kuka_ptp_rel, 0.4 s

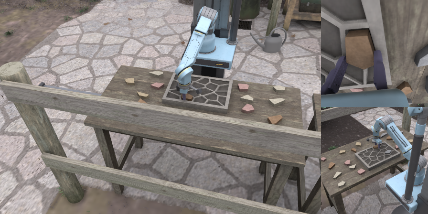R joints -13 51 -22 87 9 56 56, 644 -2 57, -1 1 -100, 100 1 0, 50. Torso joints 520. Base. Camera 1859 309 1184, -68 -26 -69, -30 95 -6

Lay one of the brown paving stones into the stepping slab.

PTP_REL {A1 -0.03, A2 0.09, A3 -0.01, A4 0.03, A5 0.05, A6 -0.13, A7 0.05}
GRIP(65.2)
